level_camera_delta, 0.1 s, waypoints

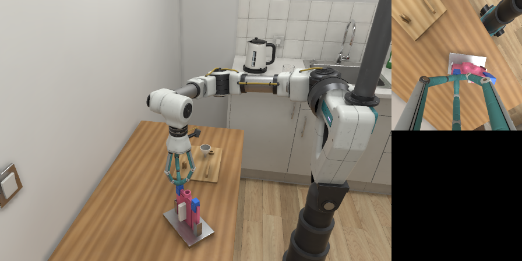R -56 719 826, -1 100 -1, 20 -1 -98, 0, tips 0 -6 199, 4 1 199, -4 2 199. Base. Camera 894, 0 52 85, 100 0 0

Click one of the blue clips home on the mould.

R500519500500500500544t500526487i465480480m535480480 B500500500
